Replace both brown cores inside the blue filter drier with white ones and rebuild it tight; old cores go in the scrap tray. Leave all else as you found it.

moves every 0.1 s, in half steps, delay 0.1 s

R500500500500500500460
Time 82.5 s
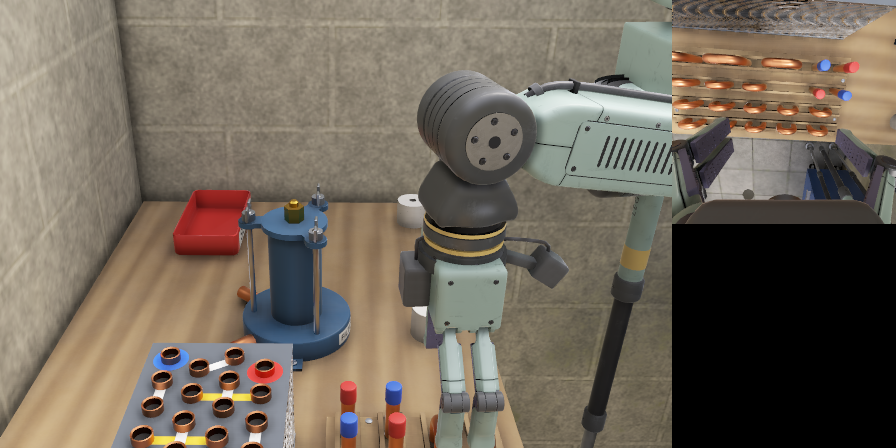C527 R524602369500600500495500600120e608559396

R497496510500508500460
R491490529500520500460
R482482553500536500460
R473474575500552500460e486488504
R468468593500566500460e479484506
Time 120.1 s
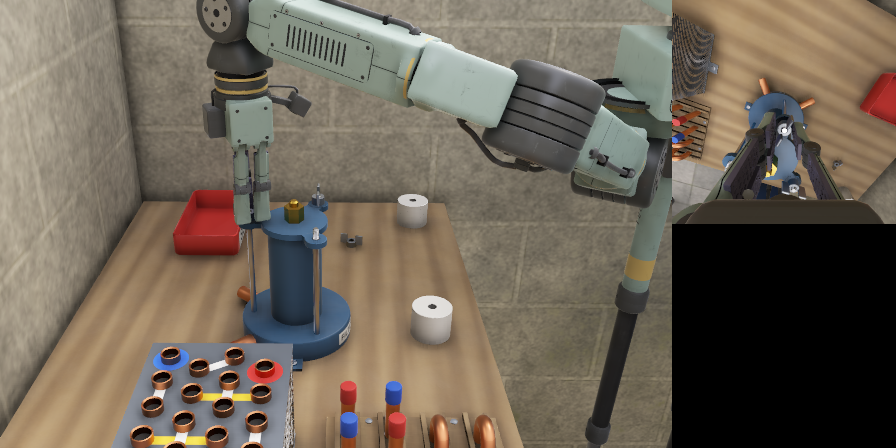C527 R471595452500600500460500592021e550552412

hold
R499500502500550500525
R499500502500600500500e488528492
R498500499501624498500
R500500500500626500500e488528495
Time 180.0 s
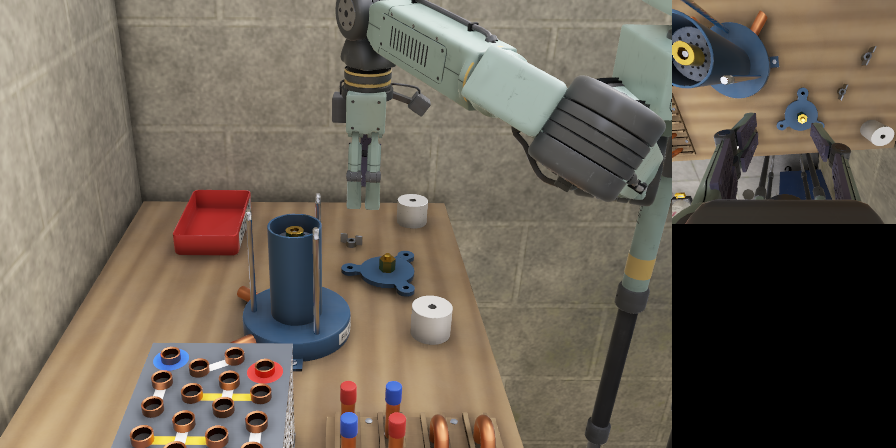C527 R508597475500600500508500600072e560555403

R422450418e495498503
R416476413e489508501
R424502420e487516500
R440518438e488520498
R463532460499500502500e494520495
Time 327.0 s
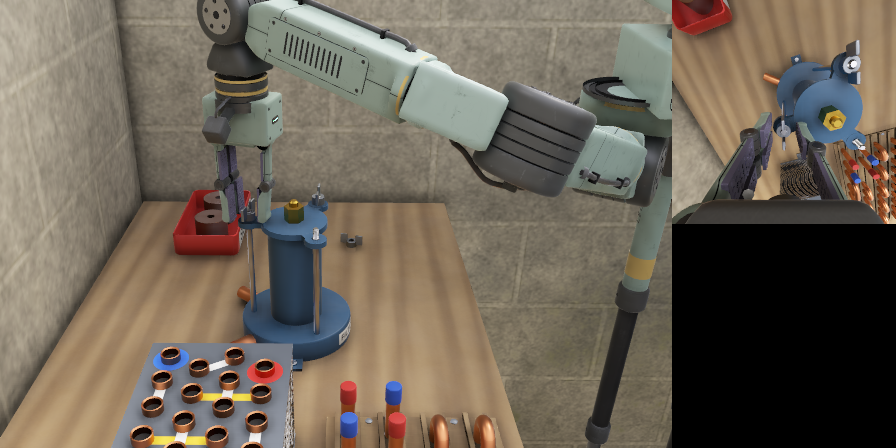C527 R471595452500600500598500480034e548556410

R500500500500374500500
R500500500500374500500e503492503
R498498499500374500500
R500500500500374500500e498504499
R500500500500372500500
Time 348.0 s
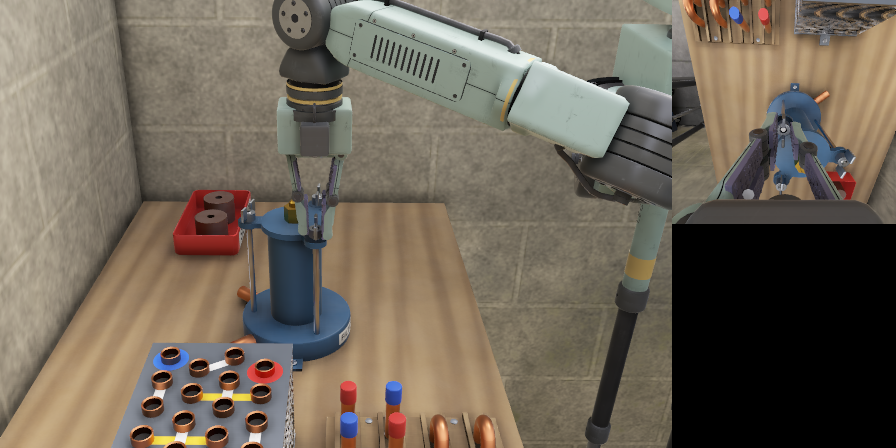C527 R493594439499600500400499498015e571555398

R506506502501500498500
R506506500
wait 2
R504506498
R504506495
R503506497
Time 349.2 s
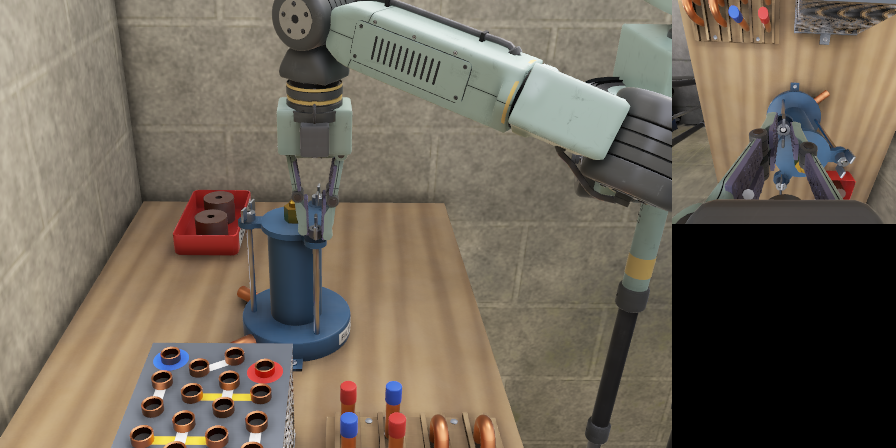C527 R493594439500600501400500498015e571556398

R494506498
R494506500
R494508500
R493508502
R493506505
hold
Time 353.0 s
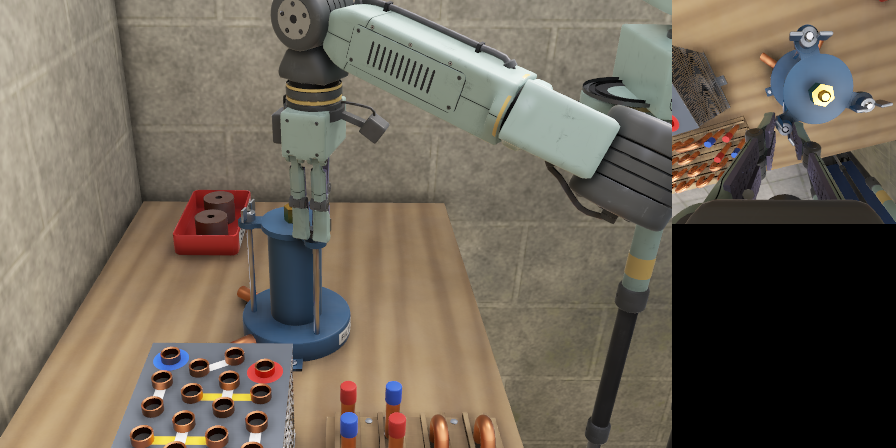C527 R493594438500600500541500591021e569560397

R500500503501622498500e497504500
R502500501501622498500e502496501
R502502501500624500500e498506499
R503502500500624500500e503496500
R503502500500624500500e498504499
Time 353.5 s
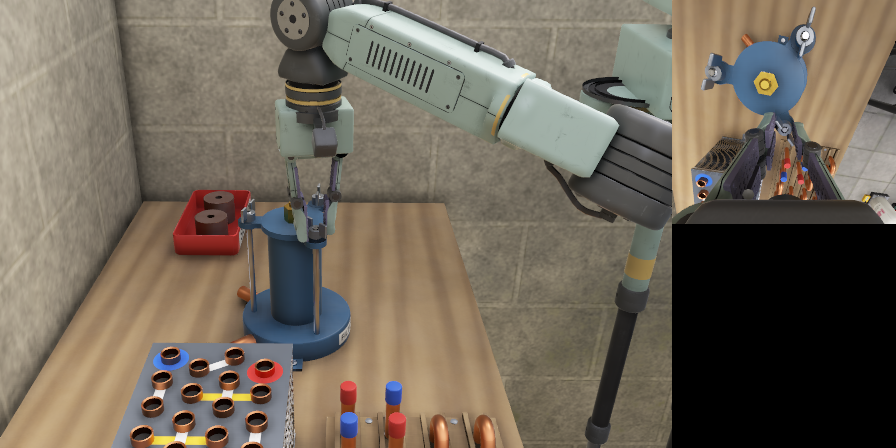C527 R493594438500600500600500507021e569560397

R503500500500622500500e504494501
R503500500500602500524e500502500
R501500498500516500500
R500500500500430500500e510472506
R500500500500384500500e518452513
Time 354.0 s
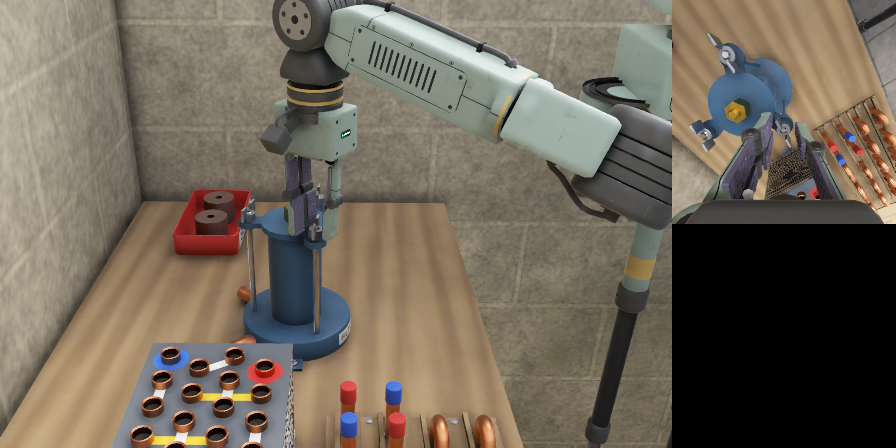C527 R493594438500600500586500449032e569560397

R500500500500372500500
R500500500500372500500e508482506
R500500500500374500500e503494503
R500500500500372500500e499498502
R500500500500372500500e498504499
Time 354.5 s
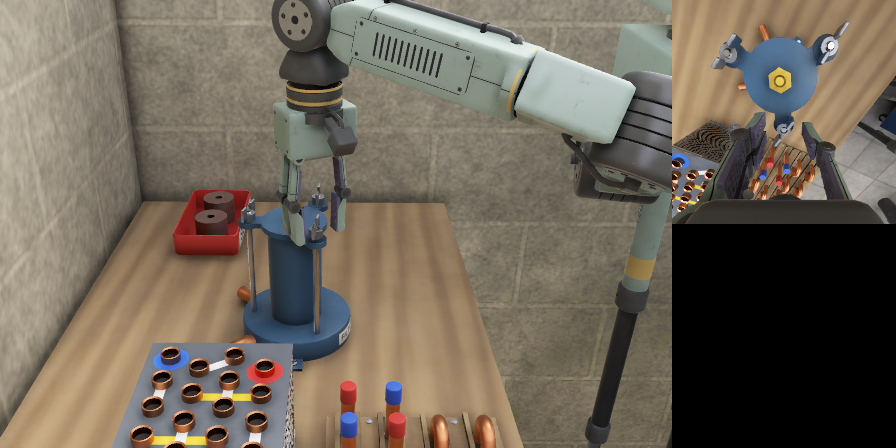C527 R493594438500600500585500553046e572552399

R500500500500372500500
R500500500500372500500e498504499
R500498500500374500500
R500500500500372500475e498504499
R500500500500374500500e502496501
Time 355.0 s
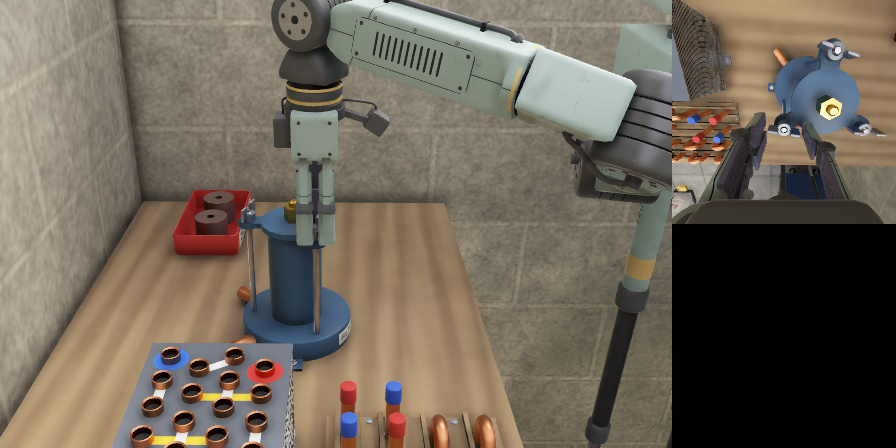C527 R493594438500600500488500599046e573552399

R500502500500372500500e498504499
R500500500500374500500e498502499
R500500500500396500500e497508497
R500500500500482500500
R500500500500572500500e491524492
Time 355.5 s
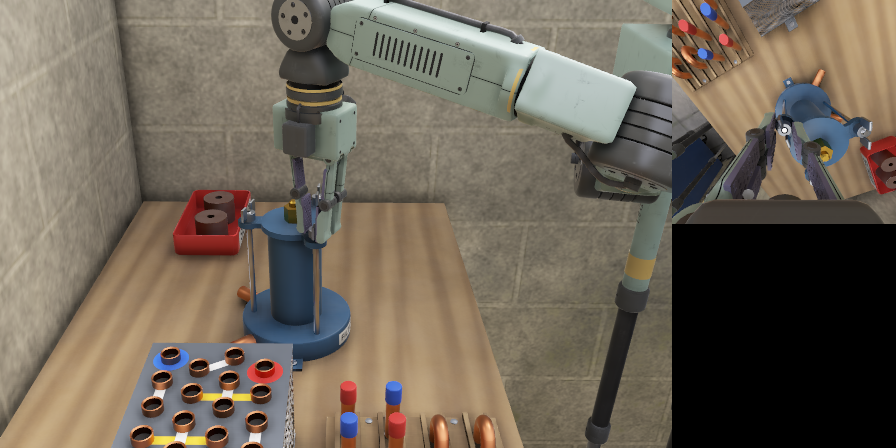C527 R494594438500600500410500544021e572552399

R500500500500618500500e488528492
R500500500500628500500
R499502502500628500500e488524495
R499502502500628500500e497508497
R500500503500628500500e498504499
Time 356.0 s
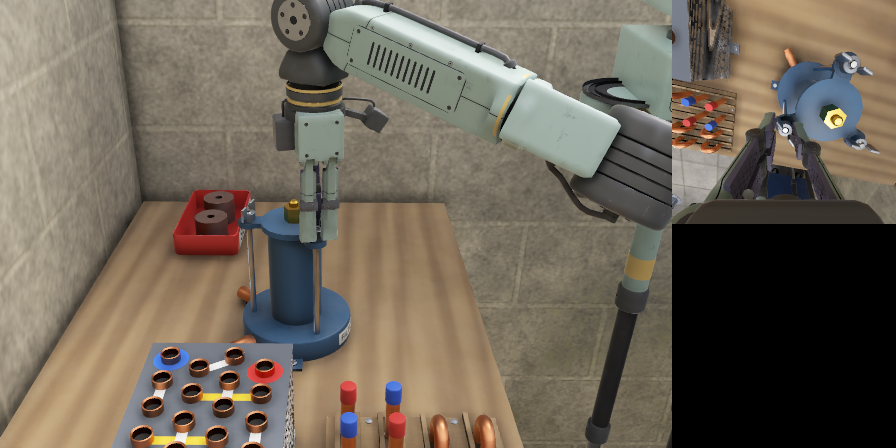C527 R493594438500600500490500600021e569559397

R500500503501628498500e496506499
R500500503501626498500e500500500
R502500501500626500500e500500500
R502500501500628500500e500500500
R503500500501628498500e504492501
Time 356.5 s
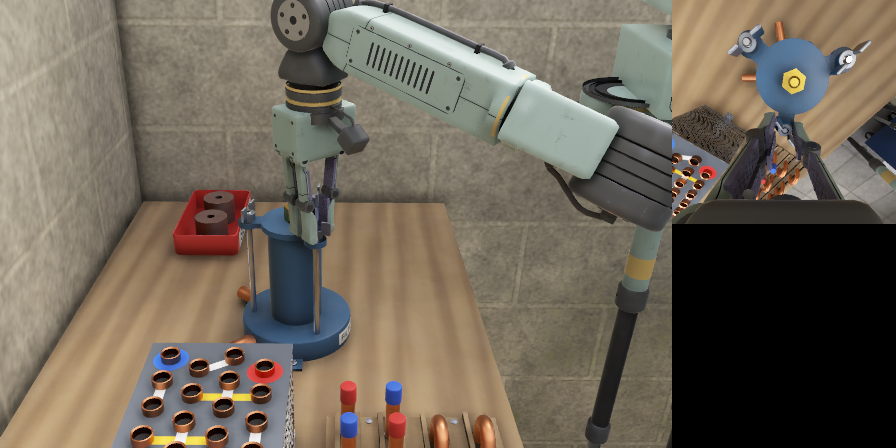C527 R493594438500600500586500552021e569560397

R504500501501626498500e503498500
R503500500500628500500e503498500
R503500500500628500500e498504499
R501500498498614499500e497502500
R501500498500574500500
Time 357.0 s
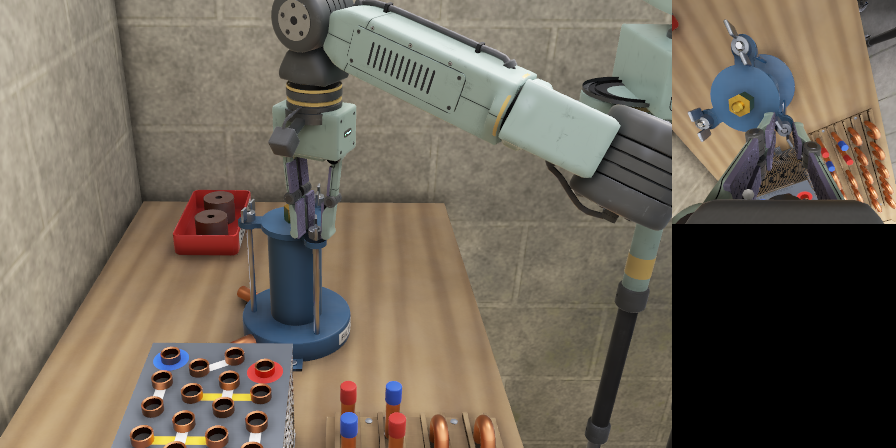C527 R493594439500600500585500447021e569560397

R501500498500530500500e502496501
hold
hold
hold
R501500498500450500525
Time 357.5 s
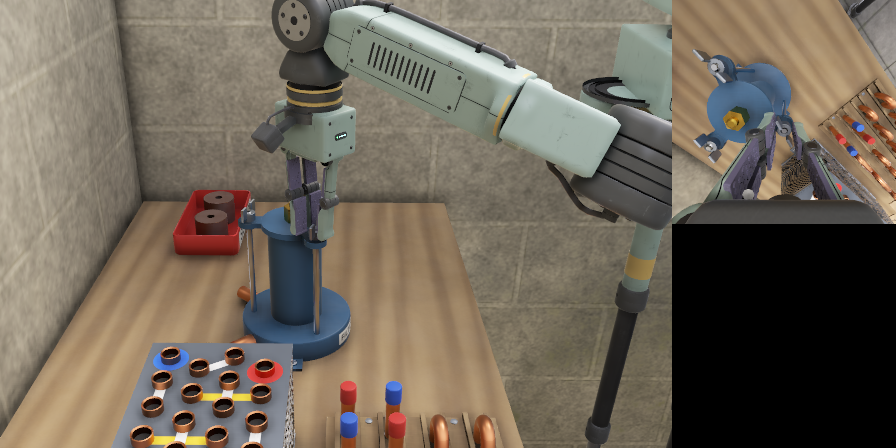C527 R493594439500600500571500429021e569560397

R501500498500400500500e513466509
R500500500500374500500e520452514
R500500500498374499500
R500500500500372500500e508482506
R500498500500372500500e501500498
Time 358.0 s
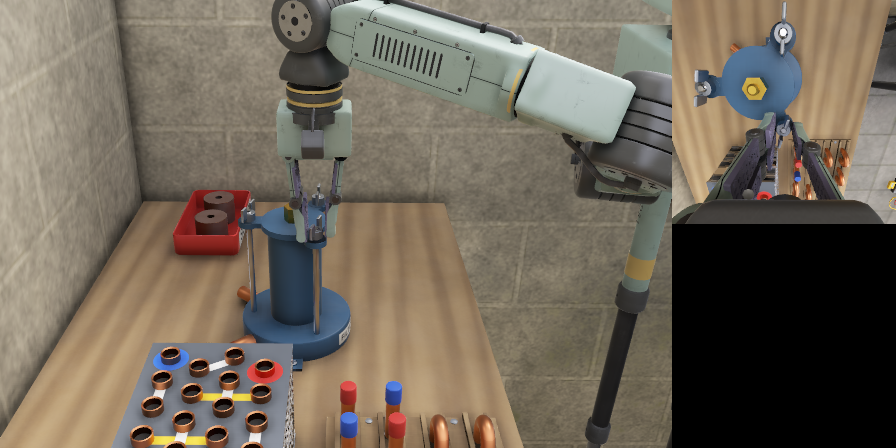C527 R494594438501600500600499510021e572552399

R501500498500372500500e501500498
R500500500500374500500e498504499
R500500500500374500500e502498501
R500500500500374500500e498502499
R500500500500374500500e498502499
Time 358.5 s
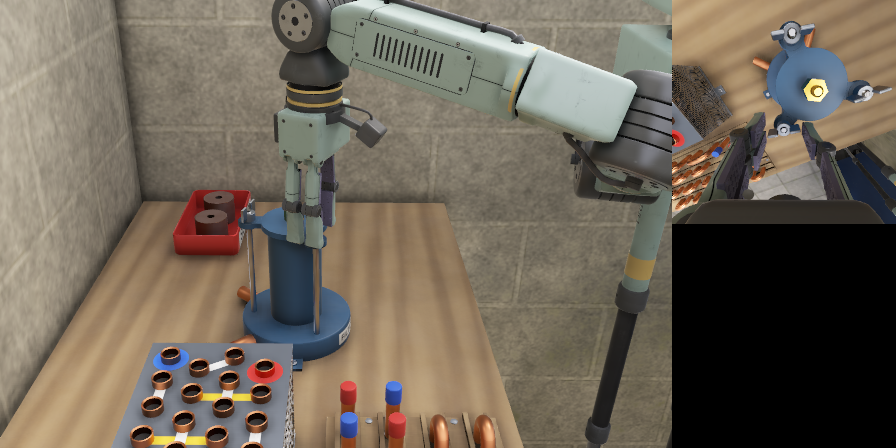C527 R494594438500600500534500594046e573552399

R500500500500374500475e498502499
R500500500500372500500e497504500
R500500500500374500500e500496503
R500500500500372500500e497504500
R500500500500390500500
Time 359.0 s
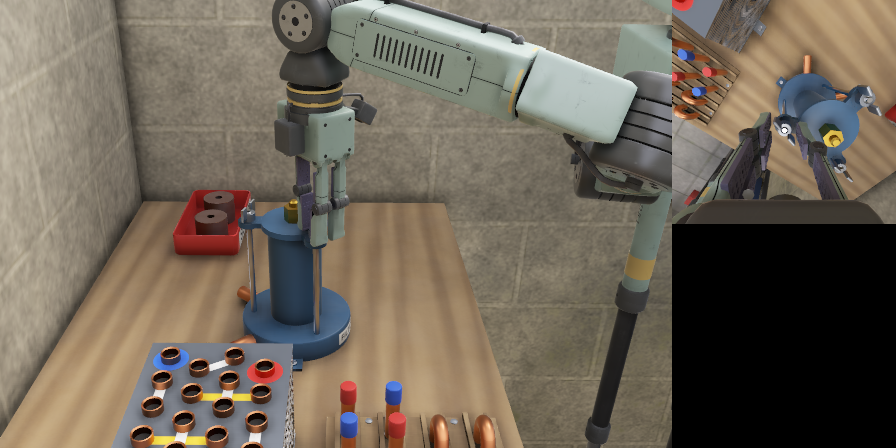C527 R494594438500600500431500572028e573552399

R500500500500472500500
R500500500500564500500
R500500500500614500500e487530491
R498502499500626500500e487526494
R499500502500626500500
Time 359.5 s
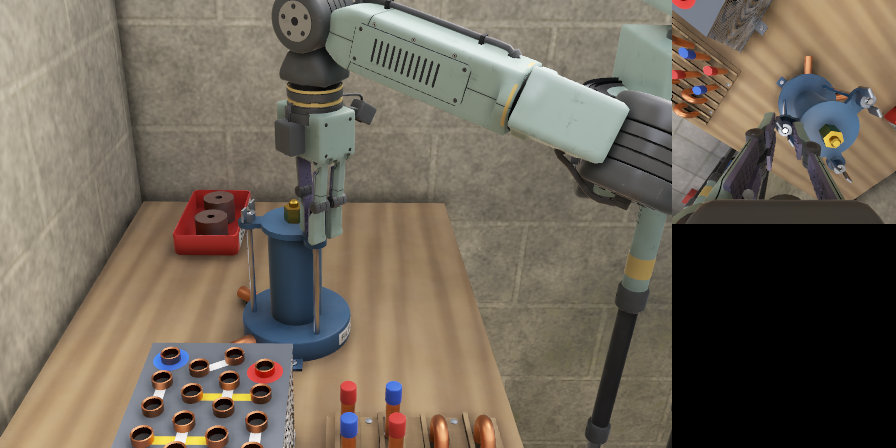C527 R494594438500600500446500584021e571556398

R499500502500628500500e490516497
R500502503500628500500e496506499
R502500501500626500500e498504499
R500500503501628498500e502496501
R502500501501628498500e500500500
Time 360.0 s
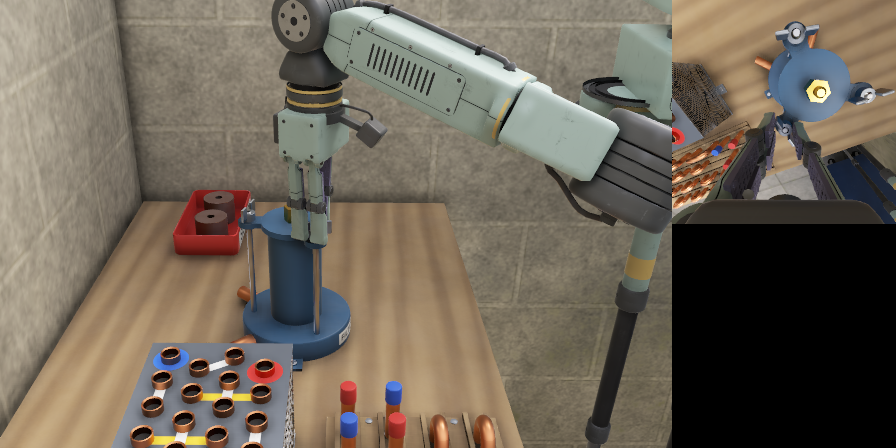C527 R493594438500600500552500585022e569560397

R503500503500628500500e502494501
R503500503500630500500e498506499
R503500500500628500500e502496501
R503500500501628498500e498506499
R501500498500628500500e502496501
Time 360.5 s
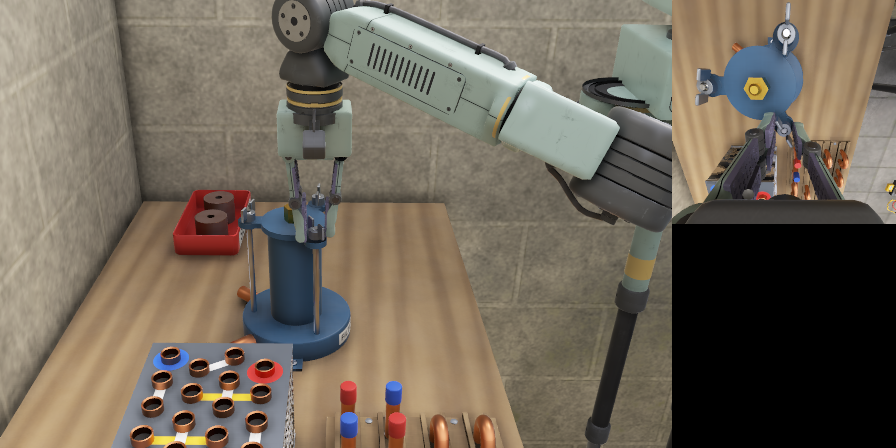C527 R493595438500600500599500490022e569560397

R501500498500610500524e497502500
R501500498498528499500
R501500498500438500500e510474506
R500500500500386500500e519456511
R502500501500372500500e521450515
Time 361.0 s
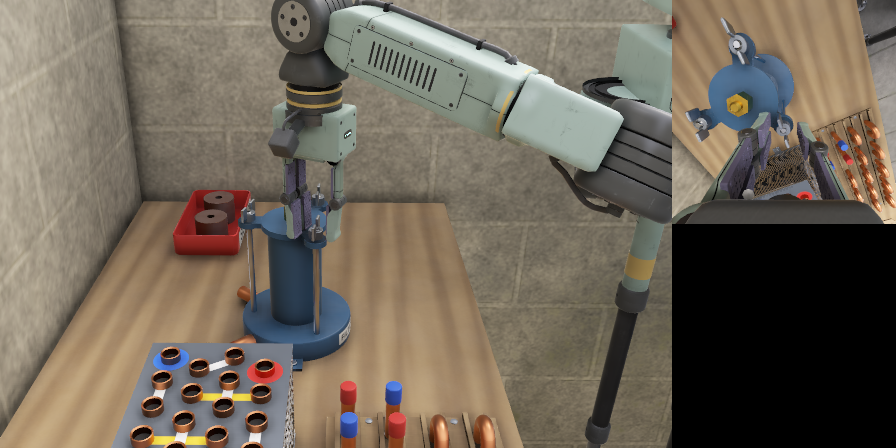C527 R493595438500600500594500466038e570558397

R500500500500372500500e512474508
R500500500500372500500
R500500500500374500500e498502499
R500500500500372500500e498502499
R500500500500374500500e500506497
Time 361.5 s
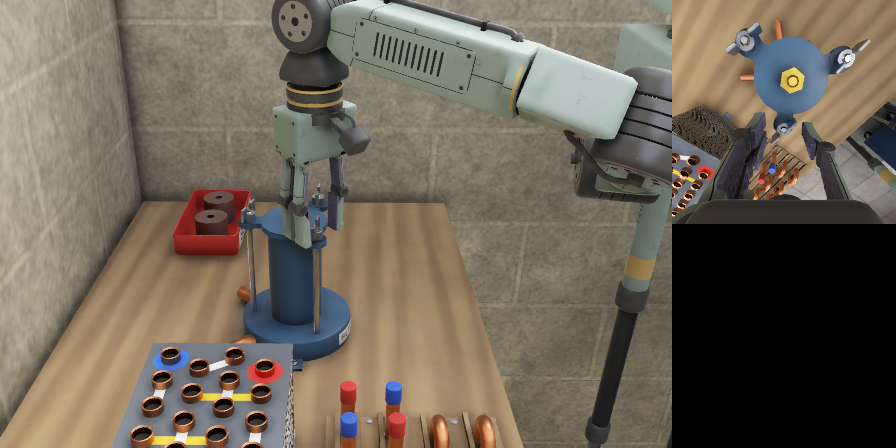C527 R494595438500600500571500570046e573551399

R500500500500374500500e498504499
R500500500500374500500e502498501
R500500500500374500475e498502499
R500500500500372500500e499498502
R500500500500372500500e498504499
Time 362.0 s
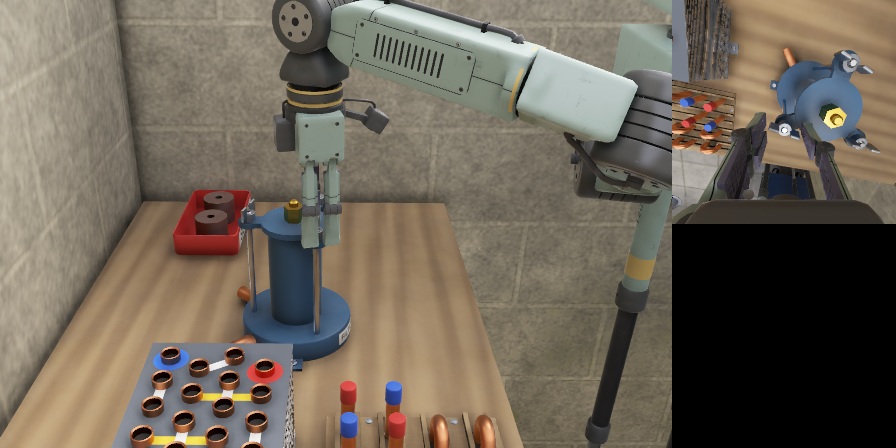C527 R494594438500600500468500595042e573552399

R500500500498374499500e497502500
R500500500500388500500e496506499
R500500500500470500500
R500500500500564500500e491524492
R500500500500616500500e485528493
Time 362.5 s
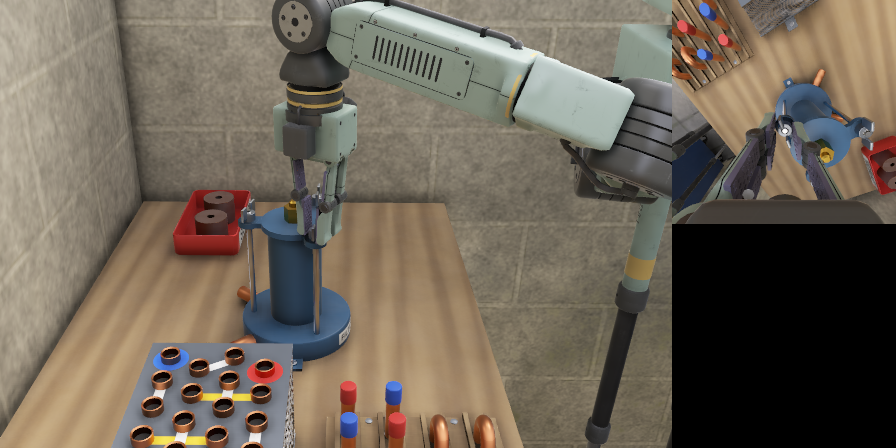C527 R494595438500600500416500554021e572553399

R500502500500628500500
R499500502500628500500e487528494
R499502502500626500500e496508499
R499500502500628500500e497502500
R500500503501628498500e502496501
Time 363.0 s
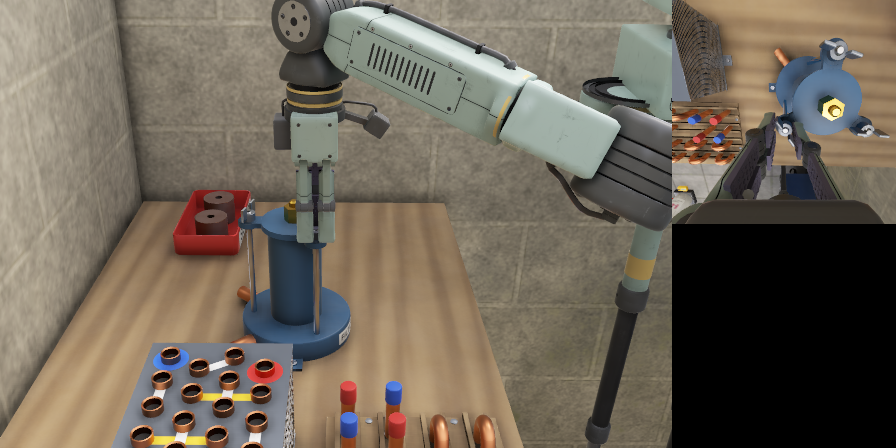C527 R493595438500600499511501599021e569560397

R500500503501626498500e500498500
R502500501500626500500e503496500
R503500503500628500500e501504498
R502500501500628500500e502498501
R502500501501628498500e497502500
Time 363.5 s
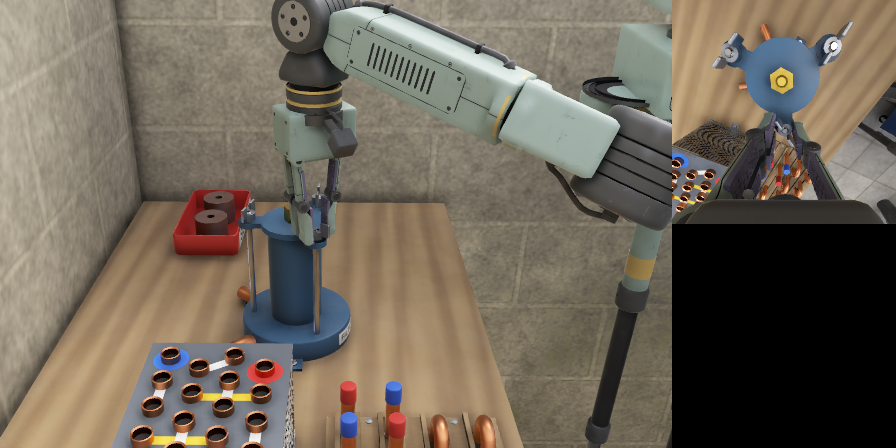C527 R493595438500600500594500533021e569560397

R503500500501624498500e500498500
R503500500500628500500e500500500
R503500500500618500500e500502500
R501500498500578500500
R501500498
